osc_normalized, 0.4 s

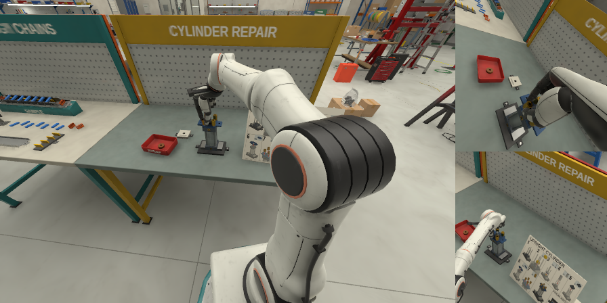R 664 156 202, 6 3 -100, 91 41 6, 8, tips 22 45 176, 24 84 178, 9 64 89, -14 61 79, -31 59 72. Base. Camera 23 144 589, 72 -11 -69, -16 -99 0

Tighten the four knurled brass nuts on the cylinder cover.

[0.000, 0.000, 0.000, 0.000, 0.000, 0.000, 0.50, -0.008, -0.130, 0.000, -0.013, 0.129, -0.002, 0.000, -0.018, 0.067, 0.002, -0.026, 0.070, 0.002, -0.015, 0.054, 0.000, 0.000, 0.000]
